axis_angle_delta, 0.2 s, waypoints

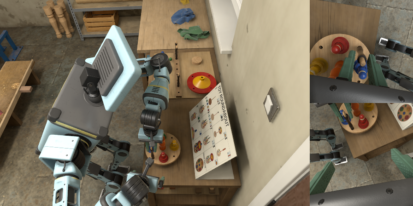R 412 -280 256, 4 54 -84, 100 -9 -1, 110. L 391 -100 144, -1 -22 -98, -100 -2 1, 24. Base. Camera 550 -625 1190, -14 61 -78, 99 14 -6

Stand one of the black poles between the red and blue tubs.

left position: 0.0 0.0 0.0; gripper: 3.6
base: 0.0 0.0 0.0
